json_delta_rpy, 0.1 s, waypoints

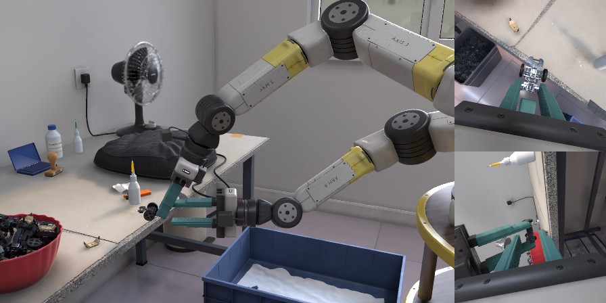R 549 605 53, 37 93 0, 0 0 -100, 36. L 560 632 62, 17 44 -88, 93 -37 0, 33. Camera -427 851 507, 89 -34 -29, -36 -93 0

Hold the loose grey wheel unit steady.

{"right": {"position": {"x": 8.7, "y": 21.8, "z": -0.5}, "rotation": {"roll": -0.1, "pitch": 0.0, "yaw": -0.1}}, "left": {"rotation": {"roll": 0.0, "pitch": -0.1, "yaw": -0.1}, "grip": 0.26}}
